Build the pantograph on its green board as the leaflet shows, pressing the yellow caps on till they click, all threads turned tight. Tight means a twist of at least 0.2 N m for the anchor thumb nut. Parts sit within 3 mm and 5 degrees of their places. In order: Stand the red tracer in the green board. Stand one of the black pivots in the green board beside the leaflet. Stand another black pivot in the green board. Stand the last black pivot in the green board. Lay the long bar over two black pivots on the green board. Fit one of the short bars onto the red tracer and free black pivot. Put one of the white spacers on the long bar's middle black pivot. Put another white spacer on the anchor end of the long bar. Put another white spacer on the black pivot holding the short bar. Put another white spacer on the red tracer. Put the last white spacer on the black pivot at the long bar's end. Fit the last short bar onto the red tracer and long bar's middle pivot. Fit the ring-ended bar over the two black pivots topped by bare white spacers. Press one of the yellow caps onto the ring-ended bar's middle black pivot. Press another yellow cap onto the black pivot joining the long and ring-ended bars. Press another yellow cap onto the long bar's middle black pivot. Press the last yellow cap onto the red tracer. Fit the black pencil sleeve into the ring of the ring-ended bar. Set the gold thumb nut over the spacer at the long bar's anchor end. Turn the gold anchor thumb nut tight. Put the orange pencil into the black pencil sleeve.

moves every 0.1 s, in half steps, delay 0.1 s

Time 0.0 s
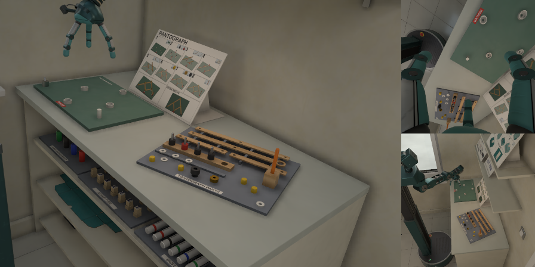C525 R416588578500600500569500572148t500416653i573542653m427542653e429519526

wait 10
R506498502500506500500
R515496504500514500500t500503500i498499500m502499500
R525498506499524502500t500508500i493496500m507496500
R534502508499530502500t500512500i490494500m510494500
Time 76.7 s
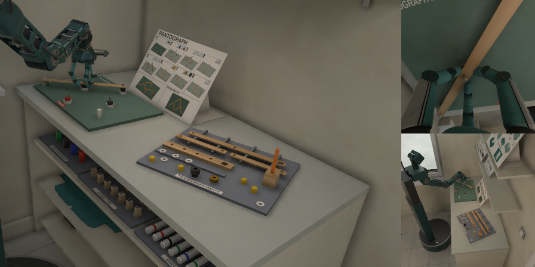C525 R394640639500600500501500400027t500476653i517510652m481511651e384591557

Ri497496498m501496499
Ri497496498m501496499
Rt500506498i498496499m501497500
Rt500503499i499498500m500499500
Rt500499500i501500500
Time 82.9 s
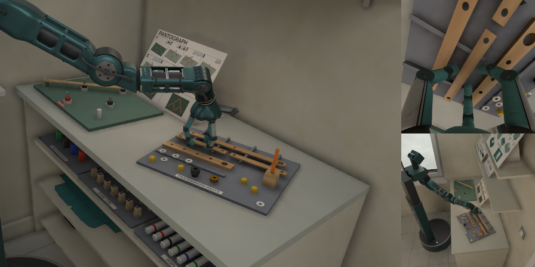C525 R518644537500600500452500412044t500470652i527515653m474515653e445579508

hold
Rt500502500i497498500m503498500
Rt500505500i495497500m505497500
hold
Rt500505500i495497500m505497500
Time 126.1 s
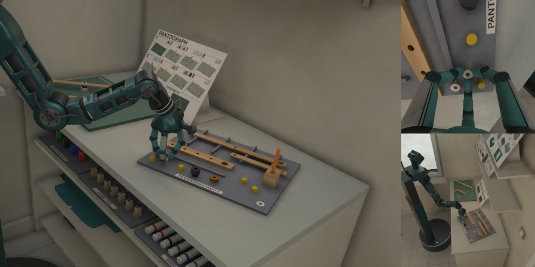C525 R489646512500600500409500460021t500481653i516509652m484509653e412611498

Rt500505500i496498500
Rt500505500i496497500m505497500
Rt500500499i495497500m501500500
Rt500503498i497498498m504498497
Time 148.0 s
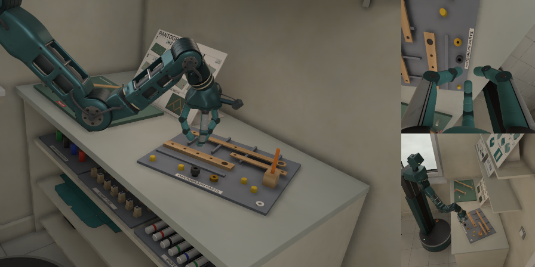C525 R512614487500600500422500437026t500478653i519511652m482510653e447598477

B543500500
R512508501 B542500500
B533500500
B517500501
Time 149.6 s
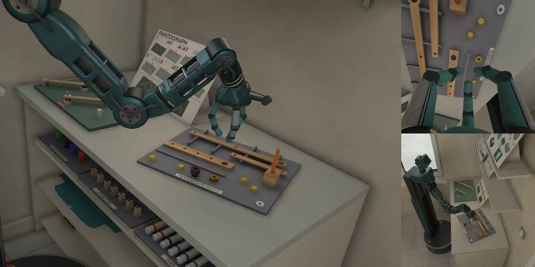C525 R532615499500600500425500434026t500478653i519511652m482510653e467598486

R498528499e500530500
R500536500e503538500
R502530501e503532500
R500516500
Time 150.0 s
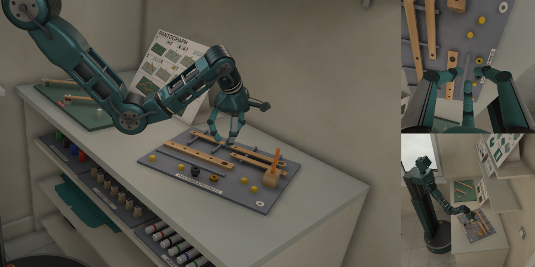C525 R532620499500600500425500434026t500478653i519511652m482510653e467603486

hold
hold
hold
hold
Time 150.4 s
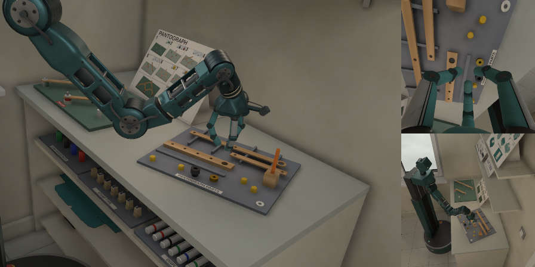C525 R532622499500600500425500434026t500478653i519511652m482510653e467605486

R510482490
R520466473500498500500
R538468449500496500500
R556484429500494500500
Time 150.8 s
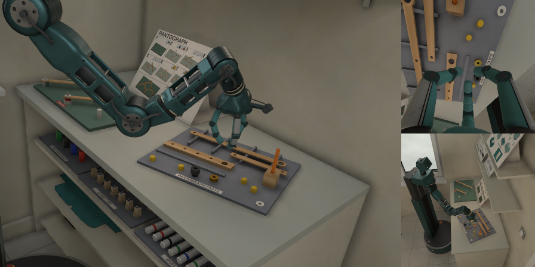C525 R534618496500600500425500433026t500478653i519511652m482510653e470602484

R563504420500494500500
R563524420500494500500
R559542424
R554554431500496497500
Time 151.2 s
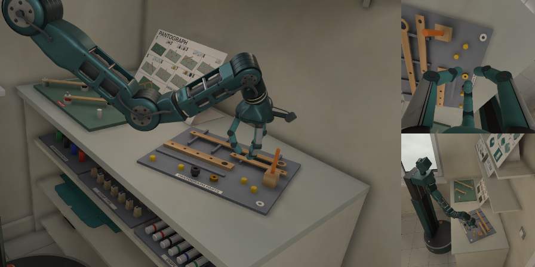C525 R549620478499600500429499430026t500478653i519511652m482510653e479590473

R544560445500496497500
R530558460
R517546478500498497500
R510530490
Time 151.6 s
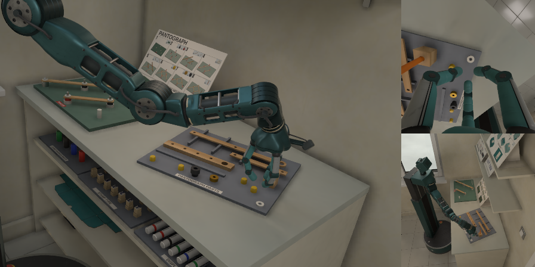C525 R556631467499600500430499429026t500478653i519511652m482510653e481585468

R505516496
R501510498
R500506500
hold
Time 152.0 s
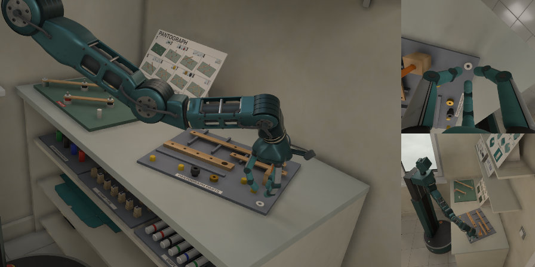C525 R558636466500600500431500428026t500478653i519511652m482510653e481584467

hold
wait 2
R499516502
R497532500
R497536500
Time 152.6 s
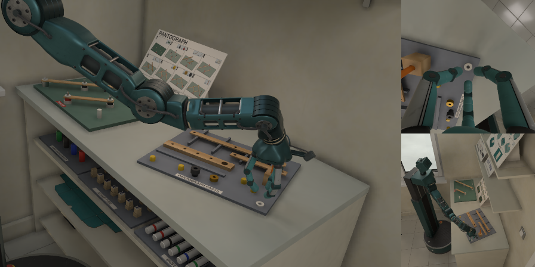C525 R558637466500600500430500428026t500478653i519511652m482510653e481585468

R500530500
R500526500
R500522500
R500512500
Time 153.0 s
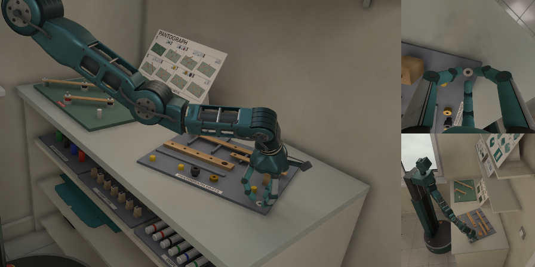C525 R557644466500600500430500428026t500478653i519511652m482510653e481585468

hold
hold
Rt500506500i496498500m505497500
hold
Rt500506500i496498500
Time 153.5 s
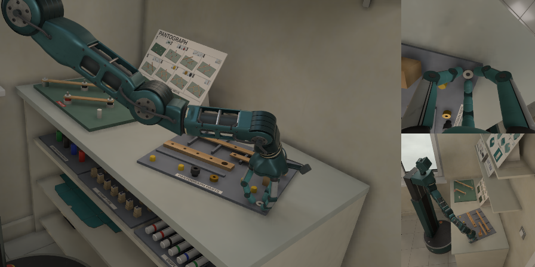C525 R558646466500600500431500428024t500480653i518511652m483510653e481585468

Rt500506500i496498500m505497500
Rt500506500i496498500m505497500
Rt500500499i496498500m500500499
Rt500503499i498499499m504498498
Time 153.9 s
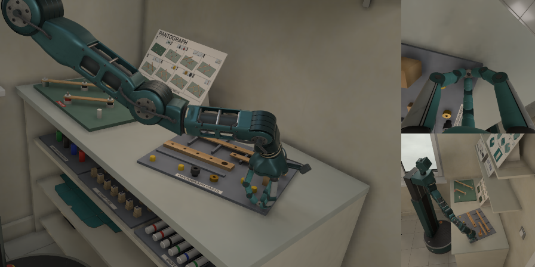C525 R558645466500600500431500428011t500488653i513508653m488507653e481585468

Rt500506497i494497497m507496496
Rt500506498i496498498m506496498
Ri496497498m506497498
hold
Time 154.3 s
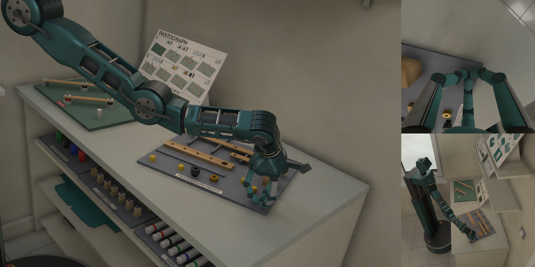C525 R558645466500600500431500428007t500490652i512507652m490506652e481585468

hold
R494484508500498500500
R484462521500496500500
R468452546500494500500
R453454570499490502500
